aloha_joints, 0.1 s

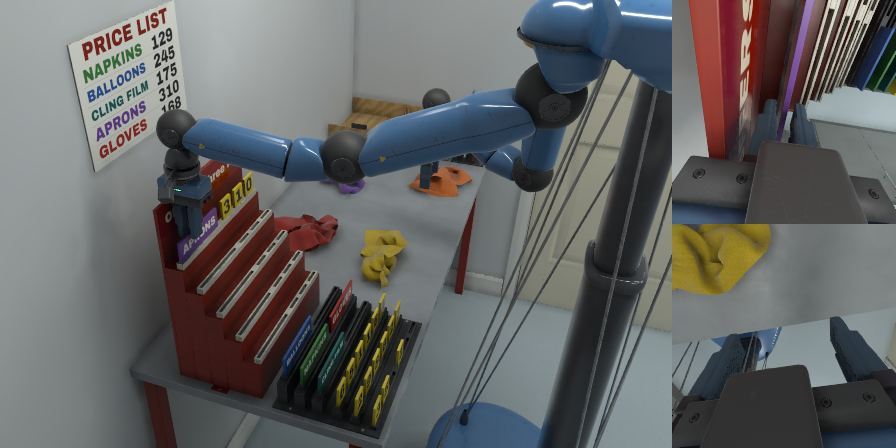R joints 24 -4 118 0 -114 -23, 371 -342 212, 0 0 -100, 0 -100 0, 94. L joints 11 61 41 0 -102 -101, 721 343 366, 0 0 -100, -100 0 0, 18. Torso joints 845. Base. Camera 66 1286 1097, 28 -79 -54, -94 -34 1
[0.195, 1.066, 0.714, -0.003, -1.779, -1.766, 0.19, 0.411, -0.069, 2.063, 0.001, -1.993, -0.409, 1.00, 0.845, 0.000, 0.000, 0.000]

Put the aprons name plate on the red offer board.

[0.196, 1.066, 0.739, -0.004, -1.806, -1.767, 0.19, 0.411, -0.069, 2.063, 0.001, -1.994, -0.410, 1.00, 0.845, 0.000, 0.000, 0.000]
